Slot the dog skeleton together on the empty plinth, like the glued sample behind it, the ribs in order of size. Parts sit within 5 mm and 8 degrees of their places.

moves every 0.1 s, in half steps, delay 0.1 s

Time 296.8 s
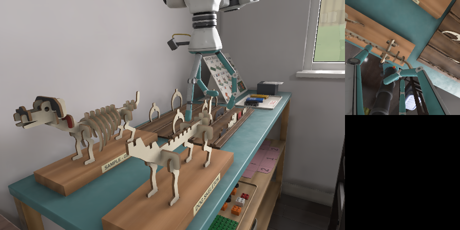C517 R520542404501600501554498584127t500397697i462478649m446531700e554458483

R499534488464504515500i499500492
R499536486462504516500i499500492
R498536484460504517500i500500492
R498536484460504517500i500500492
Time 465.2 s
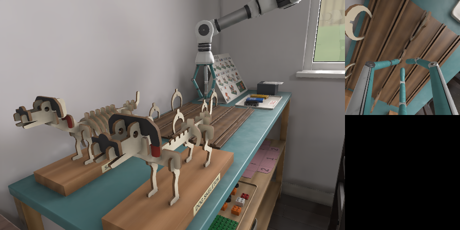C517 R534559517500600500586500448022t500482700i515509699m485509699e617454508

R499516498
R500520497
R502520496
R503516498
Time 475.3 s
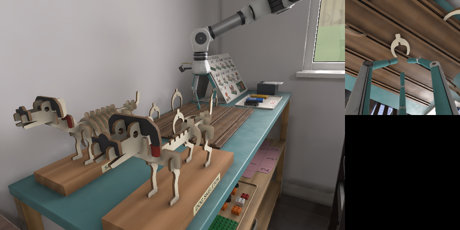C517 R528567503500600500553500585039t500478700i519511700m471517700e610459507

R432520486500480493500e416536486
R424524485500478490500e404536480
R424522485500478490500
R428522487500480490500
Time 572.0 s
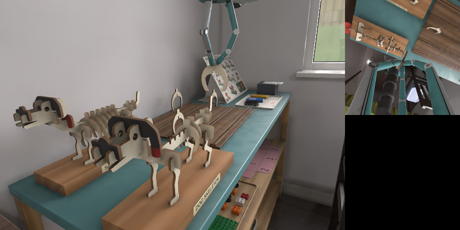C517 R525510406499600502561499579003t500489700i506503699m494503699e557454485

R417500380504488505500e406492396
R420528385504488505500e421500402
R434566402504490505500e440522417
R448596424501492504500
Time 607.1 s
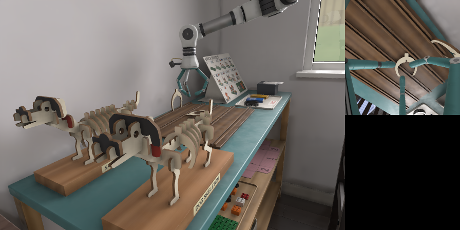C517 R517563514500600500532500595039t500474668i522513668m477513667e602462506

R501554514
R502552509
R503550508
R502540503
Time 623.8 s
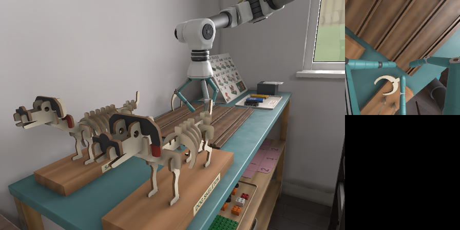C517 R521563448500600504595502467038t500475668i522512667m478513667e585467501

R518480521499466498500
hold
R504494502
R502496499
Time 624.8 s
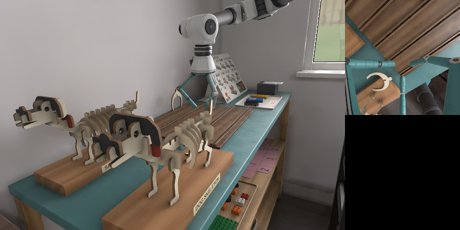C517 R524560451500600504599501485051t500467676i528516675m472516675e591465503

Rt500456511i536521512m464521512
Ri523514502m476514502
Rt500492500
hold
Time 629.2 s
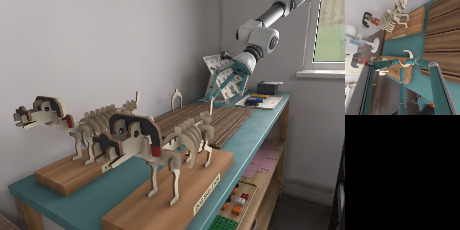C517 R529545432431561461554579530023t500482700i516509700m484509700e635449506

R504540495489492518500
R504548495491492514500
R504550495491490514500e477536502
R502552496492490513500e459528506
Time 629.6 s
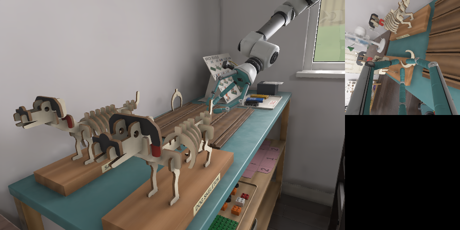C517 R529550432427552455545586526023t500482700i516509700m484509700e637455506

R502552499492490513500e439518509
R500552500492492513500e420510510
R500550500492492513500
R501550502492492513500
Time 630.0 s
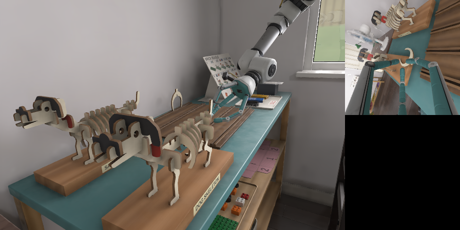C517 R529558431427544448537590524023t500482700i516509700m484509700e629459507

R501548502492492513500
R499548498494492512500e401522495
R496546495494494509500e413532491
R492544489e432538489
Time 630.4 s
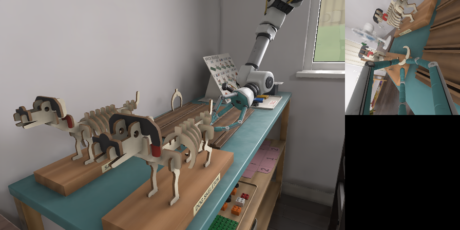C517 R529566432426537443530593522023t500482700i516509700m484509700e612461507

R488542487498498504500e443540488
R482540483e456540488
R482536483e466540488
R489526486
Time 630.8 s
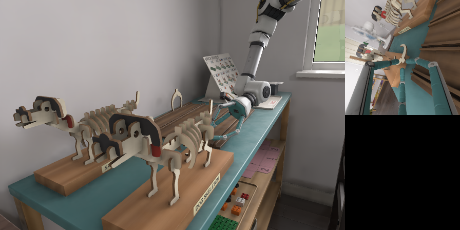C517 R526573430427534442527594521023t500482700i516509700m484509700e602467505

hold
hold
R500498497
hold
hold
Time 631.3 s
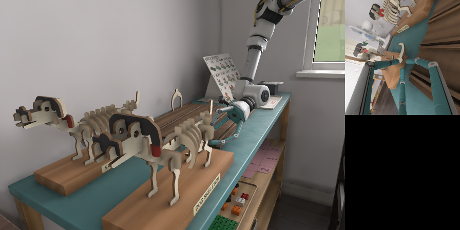C517 R525575429426534442527594521023t500482700i516509700m484509700e600470504

R494500492500502500500
R486504485
R481506482e488518494
R478506481e491518494
R482506483e494518495
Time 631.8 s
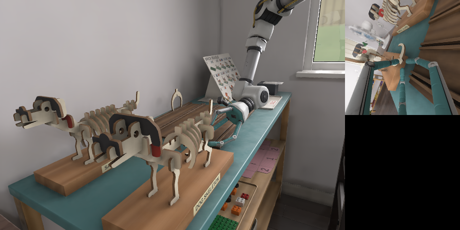C517 R523576427426534442527594521023t500482700i516509700m484509700e598471504

R488504487e496516495
R492502489e500512497
R495500494e504508499
hold
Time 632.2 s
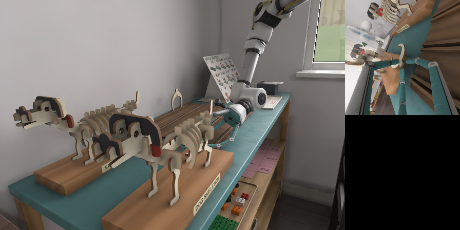C517 R520577425426534442527594521023t500482700i516509700m484509700e598474503

hold
hold
hold
Ri490495500m510495500
hold
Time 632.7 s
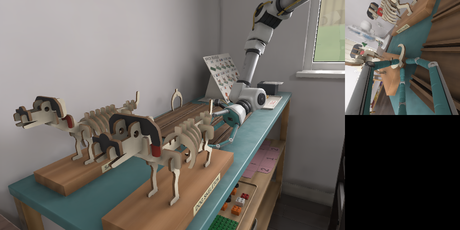C517 R520577425426534442528594521023t500482700i516509700m484509700e598474503

hold
hold
Ri499499500
hold
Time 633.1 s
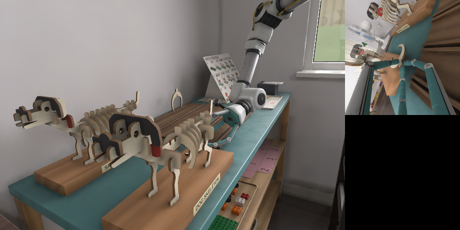C517 R520577425426534442528594521009t500482700i506504700m494504700e598474503

hold
hold
hold
R500494497
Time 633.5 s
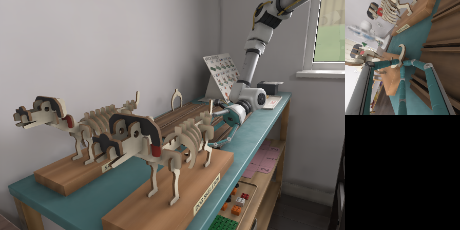C517 R520577425426534442528594521008t500482700i506503700m494504700e598474503

R500492497
R500486497
R502482496
R502480496
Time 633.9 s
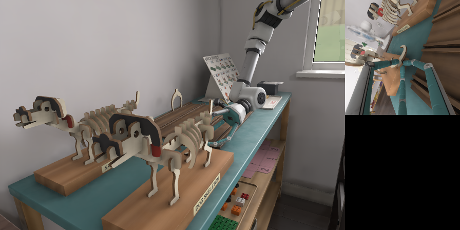C517 R520576425426535442528594521008t500482700i506503700m494504700e599474503

R500478497501500502500
R499476496
R499476496
R499476496
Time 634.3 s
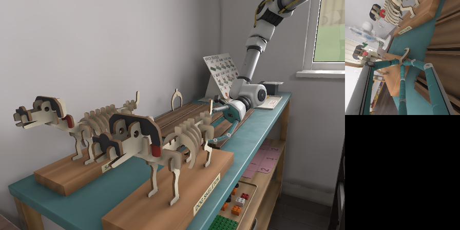C517 R520573425426534442527594521008t500482700i506503700m494504700e600472504

R499478496
R499484496
hold
hold
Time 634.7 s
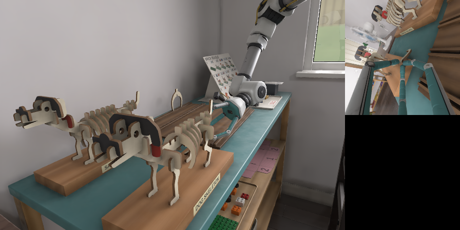C517 R519570424426534442527594521008t500482700i506503700m494504700e602470505

hold
Rt500511500
hold
Rt500510500
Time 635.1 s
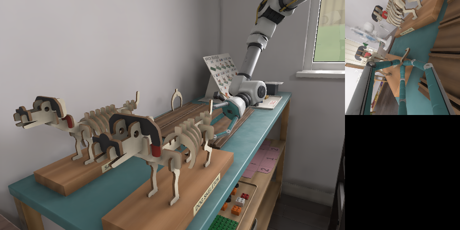C517 R519570424426534442527594521005t500488700i506504700m494504700e602470505

Rt500511498i499498498m501498499
Rt500514497i498495498m501495499
Rt500516495i497492497m502492498
Rt500516493i497489497m503489498
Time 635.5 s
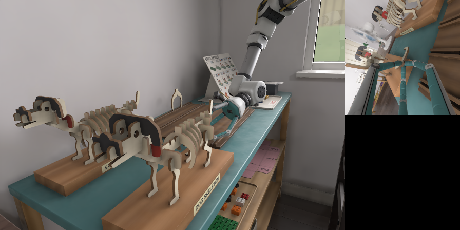C517 R519570424426534442527594521004t500492701i506507700m494507700e602470505

Ri496485496m503486496
Rt500513493i496482496m504483496
hold
hold
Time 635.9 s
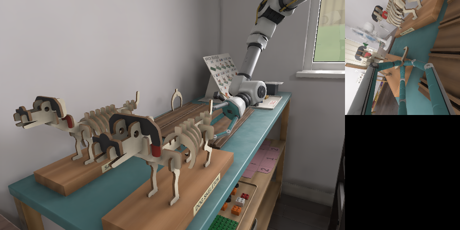C517 R519570424426534442527594521003t500490700i506503700m493503700e602470505

hold
R506492501
R511486504
R522476513
R536468521
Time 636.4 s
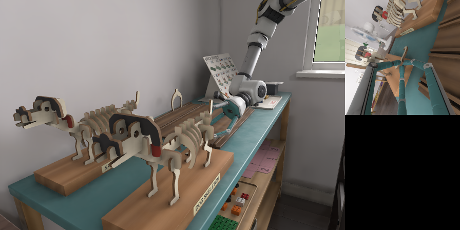C517 R520570425426534442527594521003t500489700i506502699m494502700e603470505

R543458527
R546452531
R532452526502504493500
R516456521506506488500
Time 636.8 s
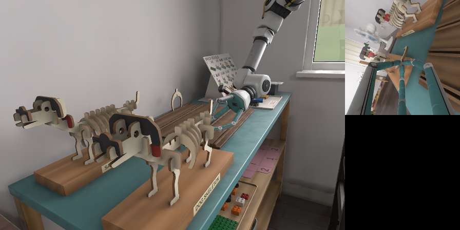C517 R525564429426534443527594521003t500488700i506502699m494502700e612464507

R502460516510510483500
R498464514511512482500
R498466514513512480500
R501466514514512479500
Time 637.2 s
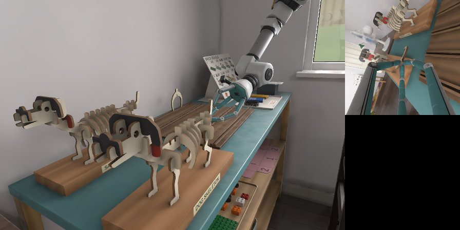C517 R527558433426542447535591523003t500488700i506502699m494502700e622457508

R502468513514510479500
R502472513517510480500
R501476512517510480500
R500478513519510478500
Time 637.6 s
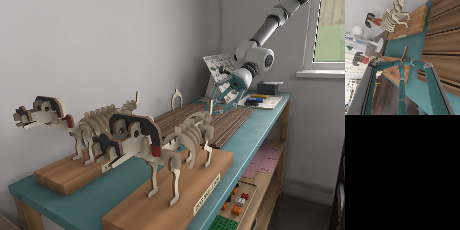C517 R527554436429554455547584528003t500488700i506502699m494502700e630452507

R498482511519508478500
R497486510519506478500
R495490506519504478500
R494492505520502477500
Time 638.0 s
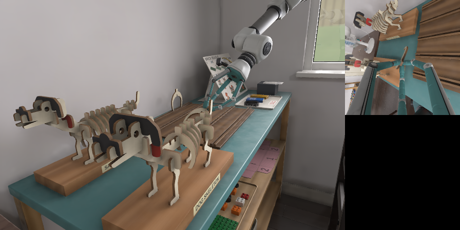C517 R527552440434567465558575533003t500488700i506502699m494502700e631448507

R492492503520500477500
R492492503520500477500
R494492502515500484500
hold
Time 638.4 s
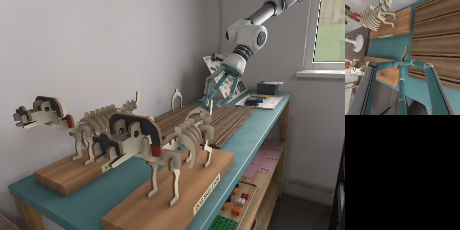C517 R526552442443577474566563541003t500488700i506502699m494502700e628449507

hold
hold
hold
hold
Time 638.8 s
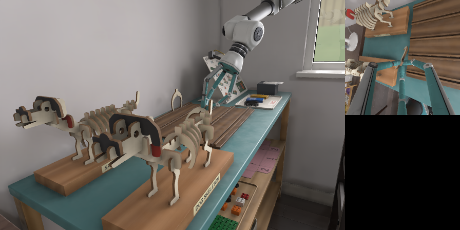C517 R525551443446581477569559543003t500488700i506502699m494502700e626450507

R496496498507498492500
R490492497512496483500
R485486494518494477500
R483484490518492474500
R485478486519490473500
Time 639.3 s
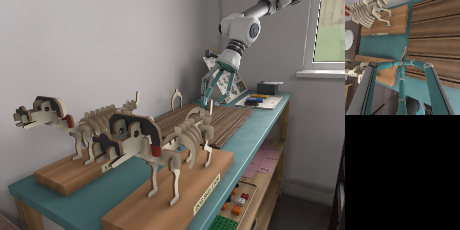C517 R524551443452585480572552547003t500488700i506502699m494502700e622452508

R485472484519488473500
R487468480518486471500
R486462475518484471500
R490456470517480470500
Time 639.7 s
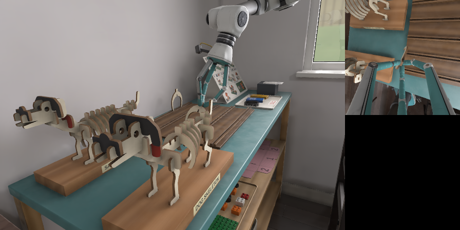C517 R523548442466593487575536556003t500488700i506501699m494502700e612457507

R490448467515478471500
R495442464515476471500
R498436461515476471500
R502436463514476472500
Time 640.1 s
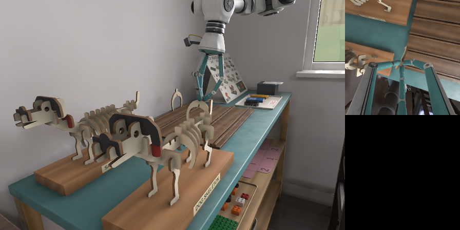C517 R522541438482598492572518567003t500488700i506501699m494502700e597462505

R503442468512478476500
R503452475510482480500
R506462481508488487500
R506474488504492492500
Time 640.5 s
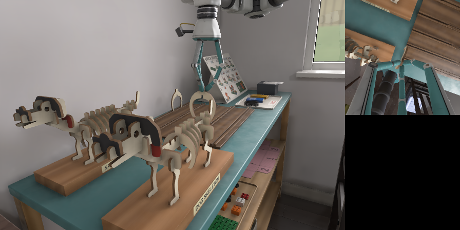C517 R523533433497600498565504576004t500488700i506501699m494502700e584463501

R505486494
hold
hold
hold
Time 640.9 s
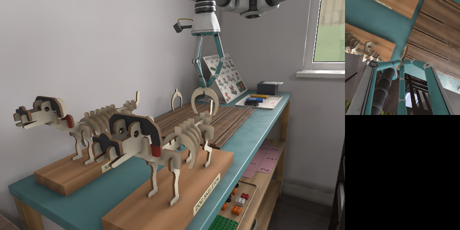C517 R524530432500600500562500578004t500488700i506501699m494502700e580463499

R501474494
R500448493
R496414481
R489394463
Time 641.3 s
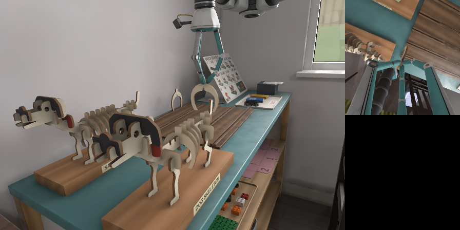C517 R523525432500600500562500578003t500488700i506501699m494502700e580463499

R478394434503498500500
R466406405e399470446
R455434381503496500500e383466428
R449456366503496500500e380458418
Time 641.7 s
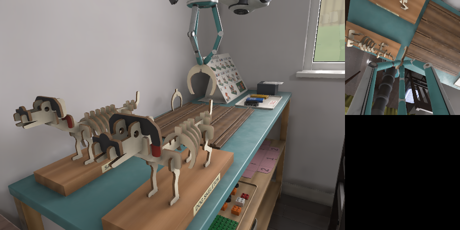C517 R520510421500600500562500579003t500488700i506501699m494502700e569459494

R447476357503494500500e386458408
R446486355
R446490355501496502500
R446502355501496502500
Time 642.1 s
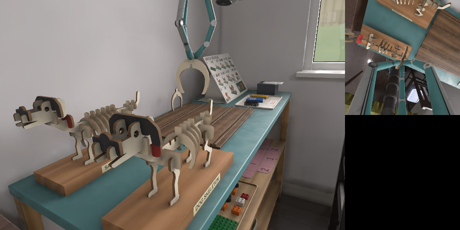C517 R511506400500600502560498580004t500488700i506501699m494502700e549453478

R448522361501494502500
R451546369e433486398
R461580392500496503500
R469606416
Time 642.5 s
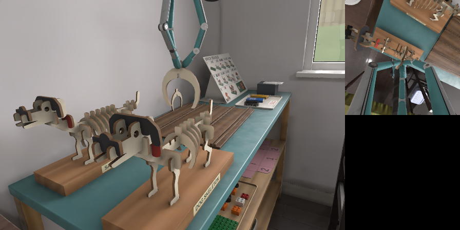C517 R503510378500600503557497582004t500488700i506501699m494502700e535452459

R481624444500498503500
R489626466
R497610482
R502586489
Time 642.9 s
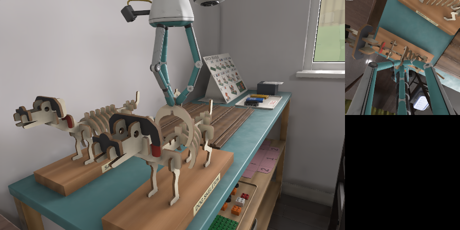C517 R499529369500600503557498582004t500488700i506501699m494502700e530457450

R502554496
hold
hold
hold
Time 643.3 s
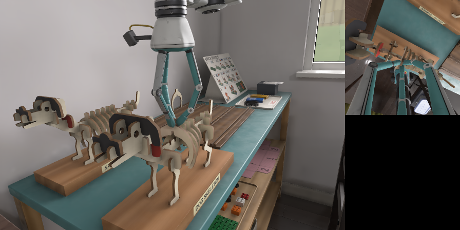C517 R499538368499600503557498582004t500488700i506501699m494502700e530463449

R503500498
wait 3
R504504499
R504508499500500503500
R504510499
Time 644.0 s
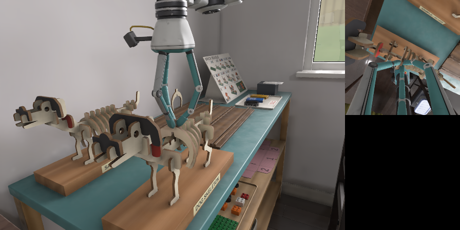C517 R499539368499600503557498582004t500488700i506501699m494502700e531463449

R503508500
R502506499
R502508499502500499500
R502508496503500498500
